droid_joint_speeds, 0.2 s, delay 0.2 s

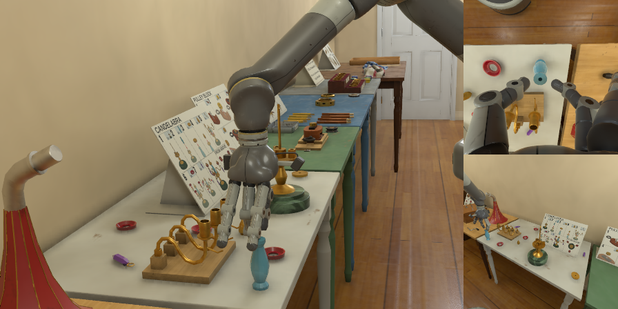R joints -42 45 13 84 -28 62 -64, 456 487 939, 0 0 -100, -27 96 0, 40, tips 0 -33 176, 30 125 157, 0 30 178, -30 125 157. Torso joints 791. Base. Camera -197 1432 1374, 58 -78 -24, -81 -59 -5

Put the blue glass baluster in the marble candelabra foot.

[-0.08, 0.07, -0.12, 0.01, 0.12, -0.12, -0.02, 0.73, 0.000, 0.000, 0.000, 0.000, 0.000, 0.000, 0.000, 0.000, 0.000, 0.000, 0.000, 0.000, 0.002, 0.000, 0.000, 0.00]
